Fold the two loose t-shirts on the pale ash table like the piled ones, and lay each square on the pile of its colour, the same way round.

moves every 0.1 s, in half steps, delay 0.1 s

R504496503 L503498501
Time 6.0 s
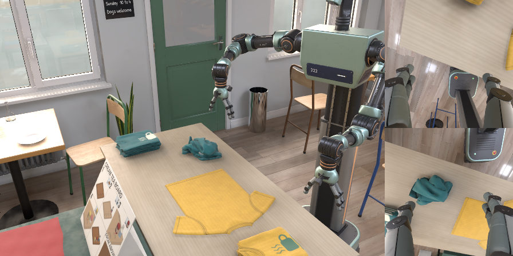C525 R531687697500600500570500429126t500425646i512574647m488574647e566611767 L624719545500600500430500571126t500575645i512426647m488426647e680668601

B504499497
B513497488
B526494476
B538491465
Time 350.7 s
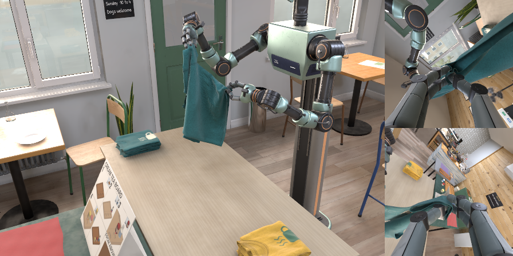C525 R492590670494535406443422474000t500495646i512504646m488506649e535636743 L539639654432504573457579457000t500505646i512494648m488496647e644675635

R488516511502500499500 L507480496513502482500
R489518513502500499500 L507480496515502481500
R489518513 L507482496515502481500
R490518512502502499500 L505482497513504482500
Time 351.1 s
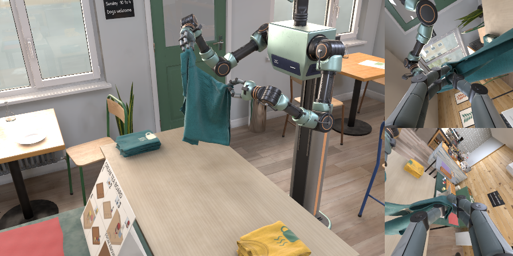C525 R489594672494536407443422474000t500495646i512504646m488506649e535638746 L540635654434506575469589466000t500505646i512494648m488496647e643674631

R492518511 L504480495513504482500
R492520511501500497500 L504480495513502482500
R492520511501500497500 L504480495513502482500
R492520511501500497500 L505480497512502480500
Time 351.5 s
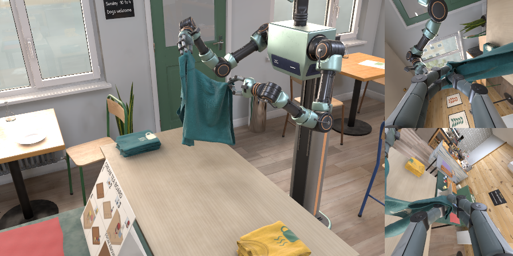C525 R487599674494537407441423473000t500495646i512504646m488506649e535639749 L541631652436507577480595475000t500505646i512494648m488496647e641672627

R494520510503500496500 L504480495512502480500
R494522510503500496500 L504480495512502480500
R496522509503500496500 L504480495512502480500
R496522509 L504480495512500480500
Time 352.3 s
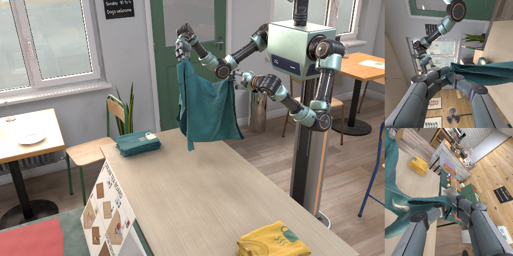C525 R484608677496539408438427471000t500495646i512504647m488506649e537642753 L541624650440512579507599491000t500505646i512494648m488496647e636669621

R498524510501500497500 L503482496511500478500
R500522509503500496500 L503480496512500480500
R502522508503500496500 L502480495510500481500
R501522506503500496500 L502480495510500481500
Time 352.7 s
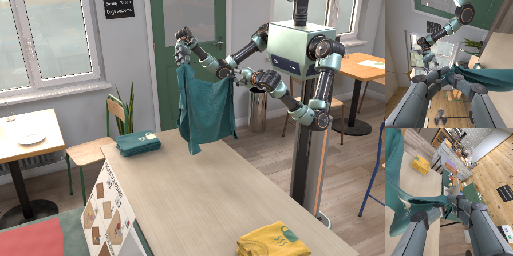C525 R484614679498541409436429470000t500495646i512504647m488506649e538645756 L541620649442515580524597500000t500505646i512494648m488496647e632666618

R501524506 L502480495509498479500
R502524508501500497500 L500480496509498479500
R503524510503500496500 L500482496509498479500
R502524508502500495500 L500482496510498481500
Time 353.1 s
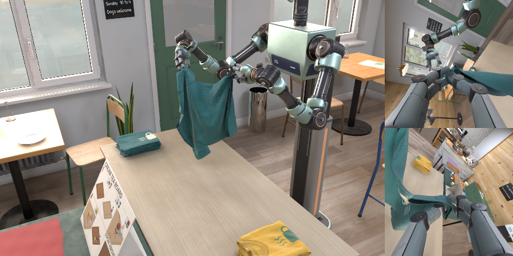C525 R483620680499542409434431469000t500495646i512504647m488506649e539647758 L541617648444517581538592506000t500505646i512494648m488496647e628663615

R504524507 L502482495510498481500
R504524507501500497500 L502480495509498482500
R504520507503500496500 L501482497507498483500
R505514504 L502488499505498488500
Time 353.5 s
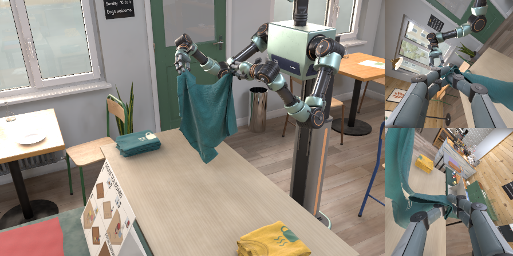C525 R483625682500543410432434469000t500495646i512504647m488506649e541649759 L540613647445520581550586513000t500505646i512494648m488496647e624660613

hold
R503498501
hold
hold
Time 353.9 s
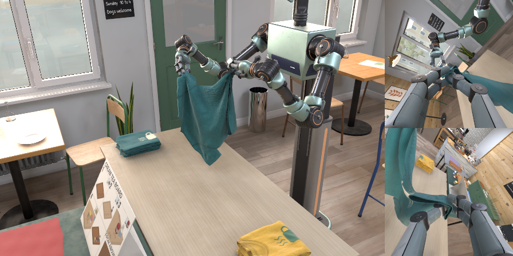C525 R484626682500543410432434469000t500495646i512504647m488506649e541650760 L540613647445520581552584514000t500505646i512494648m488497647e624660613

hold
hold
R502498499
hold
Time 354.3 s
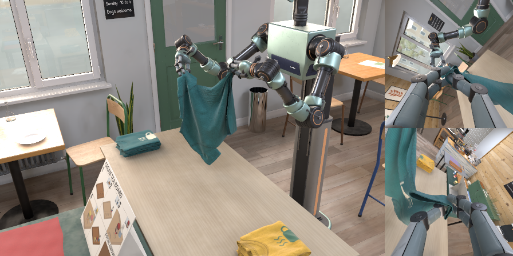C525 R484626682500543410432434468000t500495646i512504647m488506649e541650759 L540613647445520581552585514000t500505646i512494648m488497647e624660613

hold
hold
hold
hold
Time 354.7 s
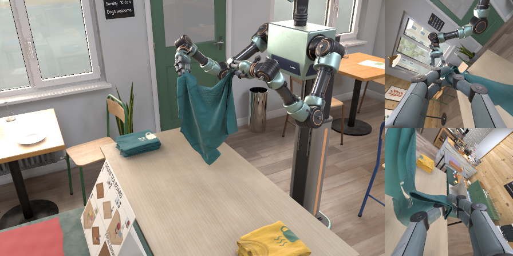C525 R483626681500543410432434468000t500495646i512504647m488506649e541650759 L540613647445520581552585514000t500505646i512494648m488497647e624660613

hold
R505508504 L502492499503500492500
R506520506501500497500 L500484496507498483500
R506532508502500495500 L499474494512496476500
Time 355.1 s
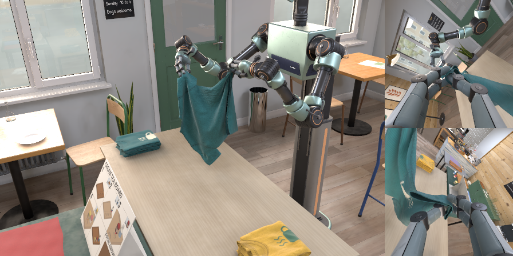C525 R484628682500543410431435468000t500495646i512504647m488506649e542651760 L540612646446522581556581516000t500505646i512494648m488497647e622659613

R506540511502500495500 L498470492513494468500
R506544511502500495500 L498468492514492467500
R507542510503500494500 L496470493514492467500
R509540509 L498472492513492468500
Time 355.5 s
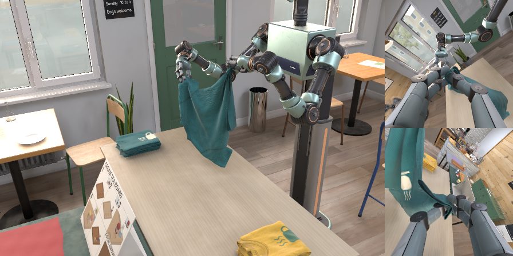C525 R485637684502545411429438467000t500495646i512504647m488506649e545654762 L539606644447526581572564526000t500505646i512494648m488497647e617654610

R509538509503500496500 L498472492512492471500
R509534509503500496500 L498476492511492474500
R506534508503500494500 L499476494509492475500
R506530508 L499478494508494477500
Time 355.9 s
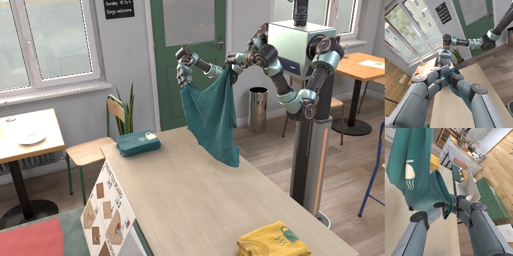C525 R486645685504546411427441466000t500495646i512504647m488506649e548657764 L538601642449530580581546535000t500505646i512494648m488497647e612649609

R507524505503500496500 L498480496508494480500
R506514503 L499488498505496488500
hold
hold
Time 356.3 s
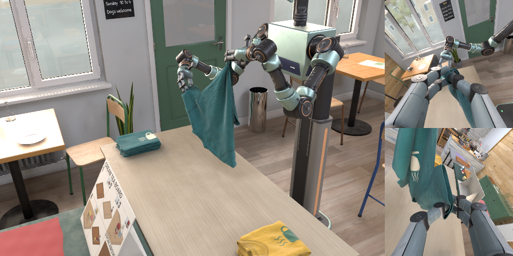C525 R486649686504547412426443466000t500495646i512504647m488506649e549658765 L537599642449532580584537539000t500505646i512494648m488497647e609646609

hold
hold
hold
hold
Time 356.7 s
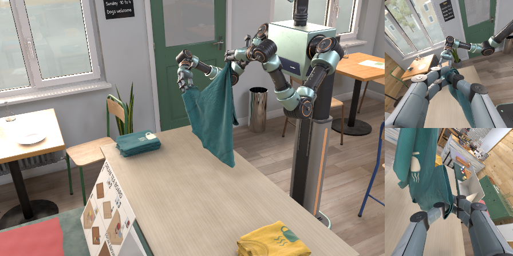C525 R487649686504547412426443465000t500495646i512504647m488506649e549658765 L537599642449532580584538539000t500505646i512494648m488497647e609646609

hold
hold
hold
hold
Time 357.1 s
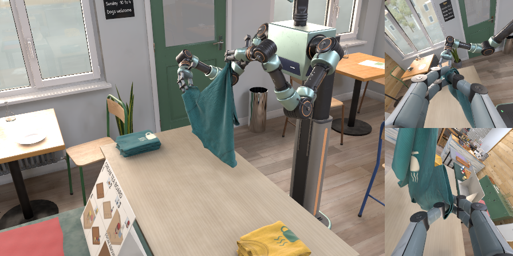C525 R487649686504547412426443465000t500495646i512504647m488506649e549658765 L537599642449532580584538539000t500505646i512494648m488497647e609646609

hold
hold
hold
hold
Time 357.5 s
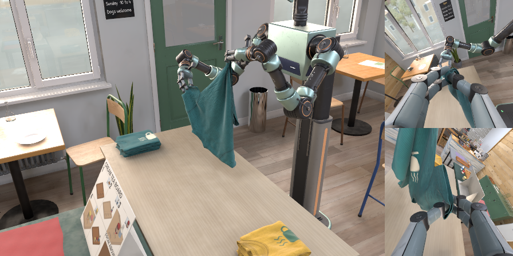C525 R487649686504547412426443465000t500495646i512504647m488506649e549658765 L537599642449532580584538539000t500505646i512494648m488497647e609646609

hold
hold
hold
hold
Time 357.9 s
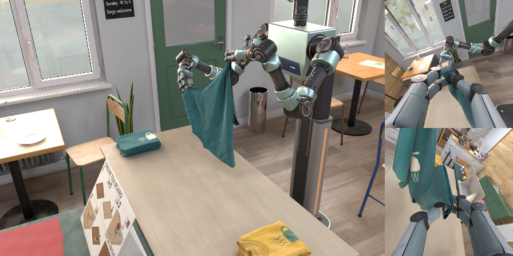C525 R487649686504547412426443465000t500495646i512504647m488506649e549658765 L537599642449532580584538539000t500505646i512494648m488497647e609646609

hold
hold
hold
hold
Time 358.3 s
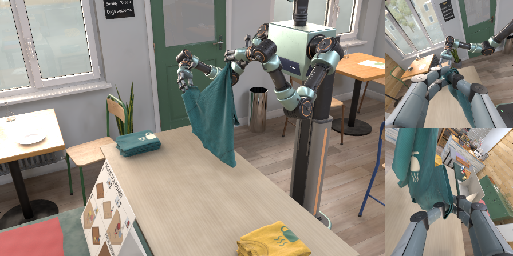C525 R487649686504547412426443465000t500495646i512504647m488506649e549658765 L537599642449532580584538539000t500505646i512494648m488497647e609646609

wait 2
R509508491498500496500
R514520479497498495500
R520528469495496491500
R524534460496496488500 L504498500
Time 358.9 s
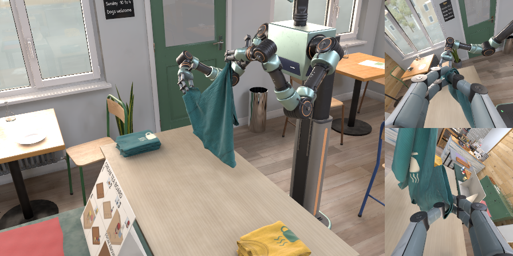C525 R488651684506546412425444466000t500495646i512504647m488506649e550659764 L537599642449532580584538539000t500505646i512494648m488497647e609646609

R527538456496496488500
R529540456496494488500
R529540456496494488500
R527538456495494487500
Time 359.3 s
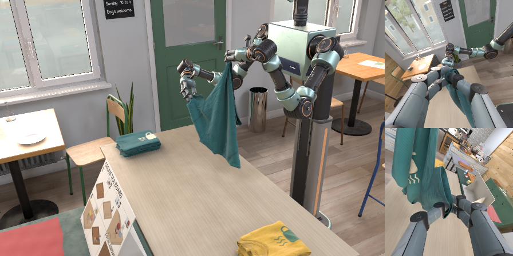C525 R493660674514542410421450464000t500495646i512504647m488506649e555662755 L538599641449532580584538539000t500505646i512494648m488497647e609646609

R525538457495496487500
R523534463497496490500
R522530468498496492500
R519524472498496492500t500526484
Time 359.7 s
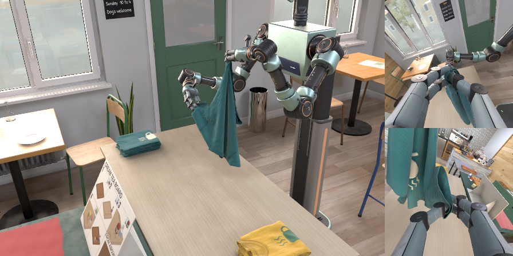C525 R498667665520538410419456463000t500495646i512504646m488506649e558663748 L538599641449532580584538539000t500505646i512494648m488497647e609646609

R512514485t500514491i500493495m500488492
R504504495499500498500t500490498i500513500m500510498
Rt500478499i500525500m500523498
Rt500470500i500525501
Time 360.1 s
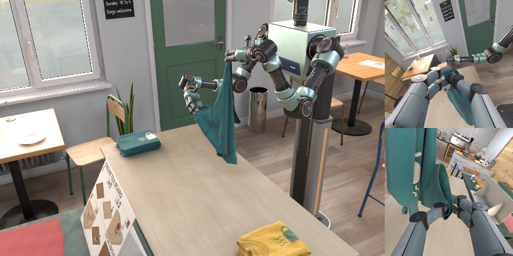C525 R500670662522537410418458462000t500492644i512509646m488509647e558663747 L538599641449532580584538539000t500505646i512494648m488497647e609646609

Ri500522501m500522500
Rt500488500i500511500m500511500
Ri500505500
R502498504
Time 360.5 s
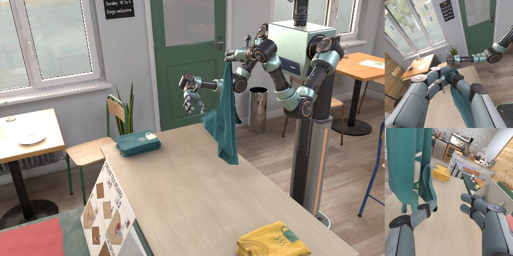C525 R500670662522537410418458462050t500466645i512533647m488532647e558663747 L538599642449532580584538539000t500505646i512494648m488497647e609646609

R499498516497498506500
R495500530492498511500
R492502540491496516500
R491502548487496518500
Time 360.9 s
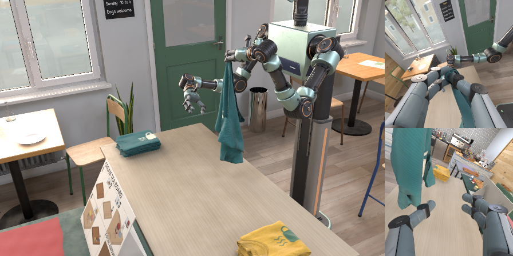C525 R499671665521535409420452463050t500465645i512533647m488533647e558664751 L538599641449532580584538539000t500505646i512494648m488497647e609646609

R493504551486496521500
R494508553485494524500
R499508553484494526500
R505510552482494525500
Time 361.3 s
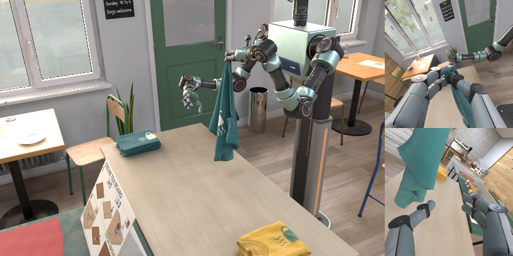C525 R497672676520529407431437465050t500465645i512533647m488533647e559666761 L538599642449532580584538539000t500505646i512494648m488497647e609646609

R508510541484494522500
R511510530488496520500
R512512523489496517500
R514510522489496517500
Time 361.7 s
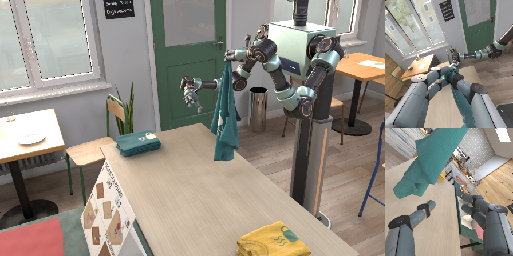C525 R498674683519523405443423470050t500465645i512533647m488533647e562668768 L538599642449532580584538539000t500505646i512494648m488497647e609646609

R514512522489496517500
R518512522489496517500
R520514521489496517500
R522514520489496517500
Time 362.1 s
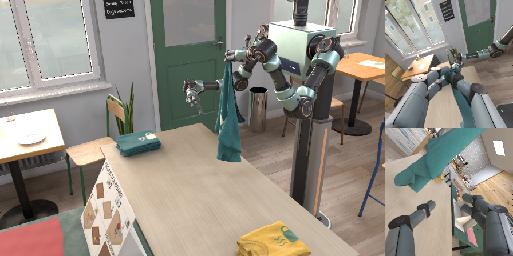C525 R501677687519518404452416475050t500465645i512533647m488533647e565669771 L538599642449532580584538539000t500505646i512494648m488497647e609646609

R531520524485494524500
R540526529482492530500
R545530530480492531500
R546530528480494531500
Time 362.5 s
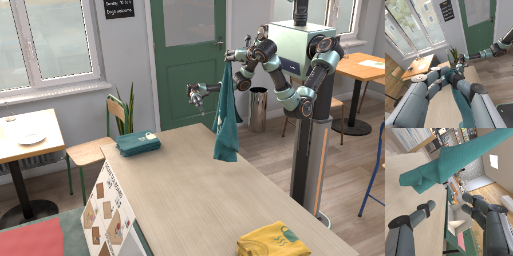C525 R508682693521510403471406484050t500465645i512533647m488533647e572671778 L538599642449532580584538539000t500505646i512494648m488497647e609646609

R544528524483494527500
R541528521484494525500
R536524517486494521500
R533520514490494519500
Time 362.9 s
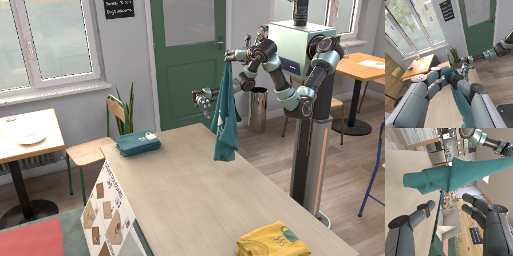C525 R516688698523503403490401495050t500465645i512533647m488533647e577673781 L538599642449532580584538539000t500505646i512494648m488497647e609646609

R520510508493496513500
hold
R503498501
hold
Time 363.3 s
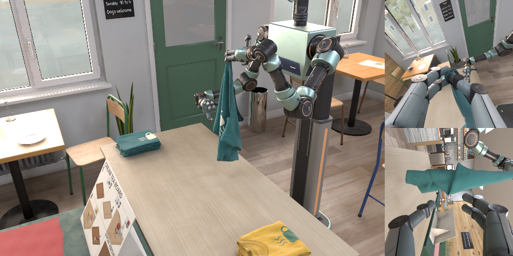C525 R519690699525500403497400499050t500465645i512533647m488533647e578673781 L538599642449532580584538539000t500505646i512494648m488497647e609646609

hold
R503498501
hold
hold
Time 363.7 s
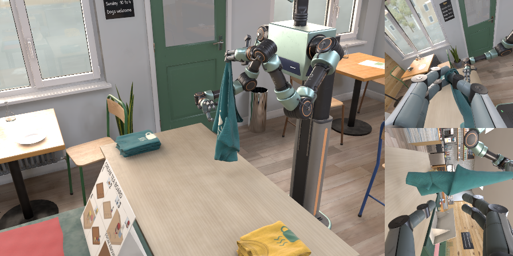C525 R519690699526500403497400499050t500465645i512533647m488533647e578673781 L538599642449532580584538539000t500505646i512494648m488497647e609646609

hold
hold
hold
hold
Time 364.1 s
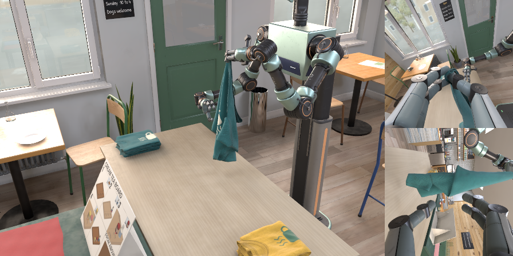C525 R519690699526500403497400499050t500465645i512533647m488533647e578673781 L538599642449532580584538539000t500505646i512494648m488497647e609646609

hold
hold
hold
hold
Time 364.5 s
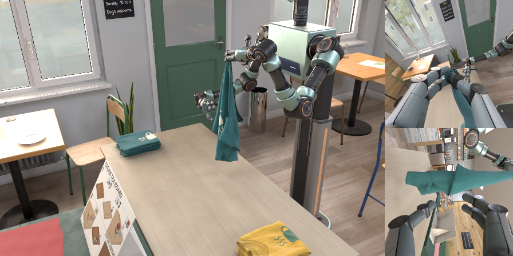C525 R519690699526500403497400499050t500465645i512533647m488533647e578673781 L538599642449532580584538539000t500505646i512494648m488497647e609646609

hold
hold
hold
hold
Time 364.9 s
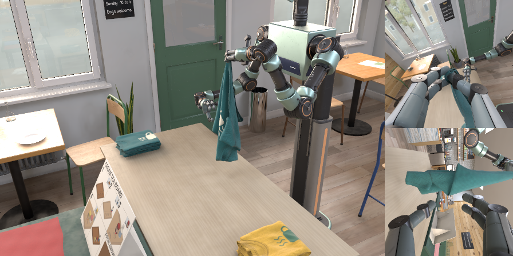C525 R519690699526500403497400499050t500465645i512533647m488533647e578673781 L538599642449532580584538539000t500505646i512494648m488497647e609646609

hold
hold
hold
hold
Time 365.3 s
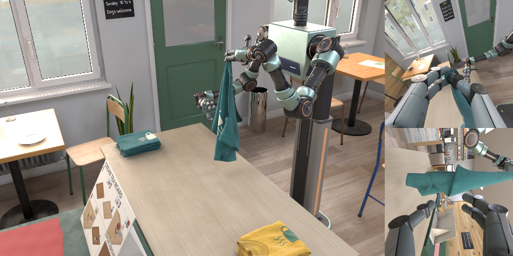C525 R519690699526500403497400499050t500465645i512533647m488533647e578673781 L538599642449532580584538539000t500505646i512494648m488497647e609646609

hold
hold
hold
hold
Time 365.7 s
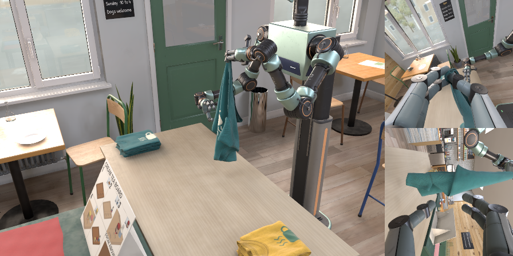C525 R519690699526500403497400499050t500465645i512533647m488533647e578673781 L538599642449532580584538539000t500505646i512494648m488497647e609646609

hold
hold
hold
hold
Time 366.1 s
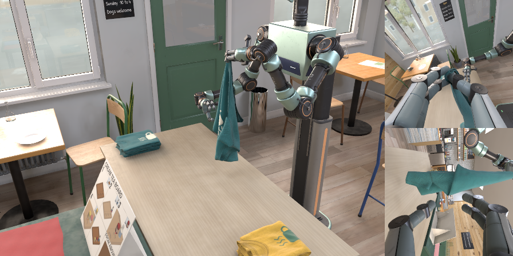C525 R519690699526500403497400499050t500465645i512533647m488533647e578673781 L538599642449532580584538539000t500505646i512494648m488497647e609646609

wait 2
R505498504499500494500 L500498504500498500500
R506498508498502488500 L496496509
R510498511497502481500 L493496513502496499500
R511498512496500480500 L491496514502494499500
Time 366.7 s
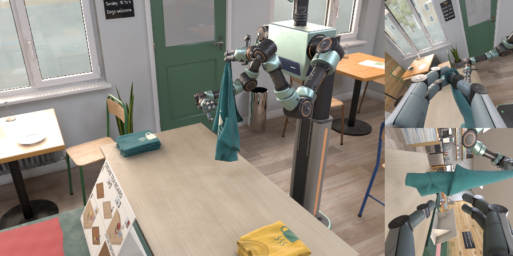C525 R520690700525498403491400500050t500465645i512533647m488533647e580673782 L537599643448532580584538540000t500505646i512494648m488497647e608647610

R512498514497500477500 L491496514501494502500
R513498516496500475500 L490496515501494502500
R515496515495502473500 L489496517500494500500
R514496513494502472500 L489496517500494500500
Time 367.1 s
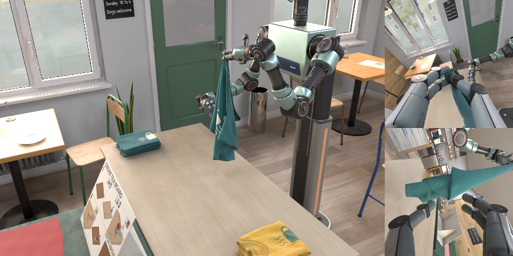C525 R522690703524491403474403503050t500465645i512533647m488533647e582673784 L534599645445531578582537543000t500505646i512494648m488497647e606648614

R516496514495502469500 L487494518500494500500
R516496514495500469500 L487496518501492502500
R517496511495500469500 L487496518501492502500
R517496511495500469500 L487496518502492499500
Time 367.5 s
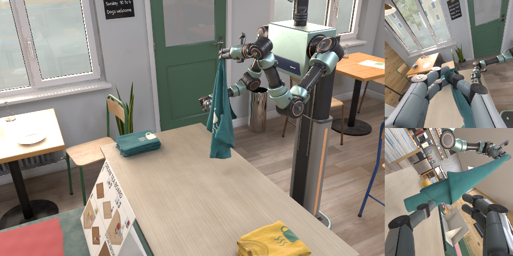C525 R525689705520483404454412506050t500465645i512533647m488533647e586674786 L531598649441530575579538547000t500505646i512494648m488497647e602649620

R518494509494502467500 L487494518502494499500
R520494508494502467500 L487494518501494502500
R516494505495502469500 L491496516501494502500
R513496502496500471500 L493498513500494500500
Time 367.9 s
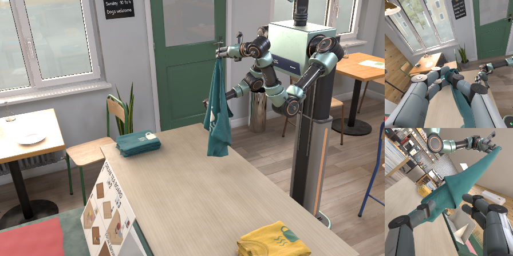C525 R528688707514475404434425510050t500465645i512533647m488533647e591674787 L527597653438530572577538551000t500505646i512494648m488497647e599650626

R512496501496500471500 L494498510500496500500
R512496501495502473500 L495496507
R512496501495502473500 L495496507500496500500
R513496500495500473500 L496496509
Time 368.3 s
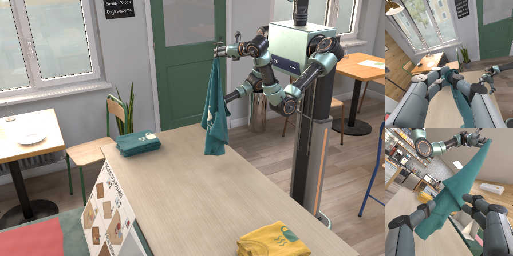C525 R530688707507470405420441513050t500465645i512533647m488533647e596675788 L525597655436530571576537553000t500505646i512494648m488497647e597650629

R512494498495500473500 L496498509500496500500
R511496499495502473500 L496498509
R511494499496502475500 L497498506501496502500
R511496499496500475500 L497496506
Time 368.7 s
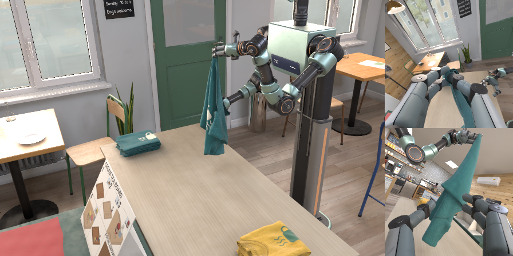C525 R531687707500465406411458516050t500465645i512533647m488533647e600675788 L524597656434530569575538555000t500505646i512494648m488497646e596650633

R511494499496500475500 L497496506500496500500
R511496499497502477500 L497496508
R511496499498502479500 L497496508500498500500
R511496499496500480500 L497496508501498502500
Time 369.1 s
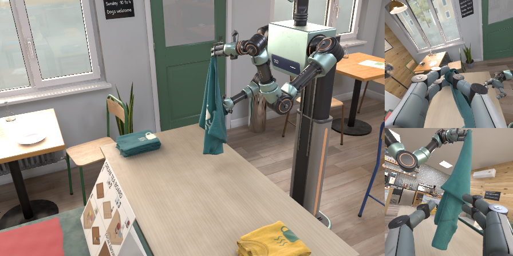C525 R533686707493464407405474517050t500465645i512533647m488533647e605675788 L522597658433529568573538557000t500505646i512494648m488497646e595650636

R511496499496500480500 L497498506
R511496499496500480500 L497498506502496499500
R511494499497502477500 L497498506502496499500
R511494499496502475500 L497496508500496500500
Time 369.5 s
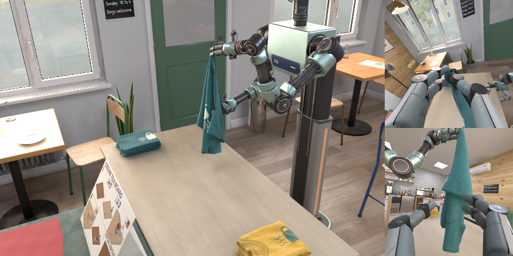C525 R535686707488462408402490517050t500465645i512533647m488533647e610674789 L521597659431529567572537558000t500505646i512494648m488497646e594650639

R509496500498500483500
hold
R502498499500500500500 L502498499
hold
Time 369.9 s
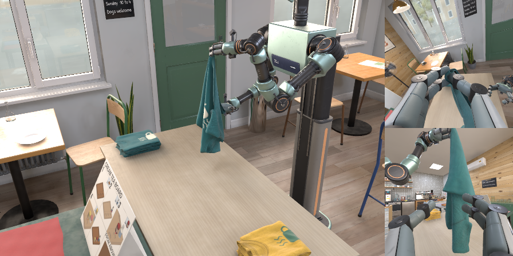C525 R536685707483463409402500518050t500465645i512533647m488533647e612674789 L520597660430529566571537559000t500505646i512494648m488497646e593650640

hold
hold
hold
hold
hold
